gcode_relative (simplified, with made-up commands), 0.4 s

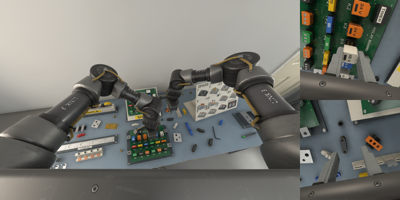R 520 -140 116, 0 0 -100, 99 17 0, 45. L 354 -5 86, 0 0 -100, 98 17 0, 27. Base. Head 0 52. Camera 126 1 740, 62 0 -79, 0 -100 0

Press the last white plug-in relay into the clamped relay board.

T2 G91 G1 X0.9 Y0.5 Z-21.5 A0.0 B0.5 C0.0 S0.0
